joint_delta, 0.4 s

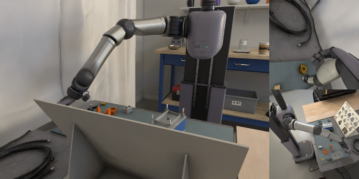R joints 94 35 17 51 96 24 -99, 599 -440 776, -1 0 -100, 68 -73 -1, 38, tips 13 14 105, 19 65 106, 6 65 105, -8 34 56. Torso joints 776. Base. Camera 1101 138 1146, -85 -43 -31, -45 89 0

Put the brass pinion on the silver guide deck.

R460486511462505493504501t500500500i500499500m500500500r500500500 B500500500
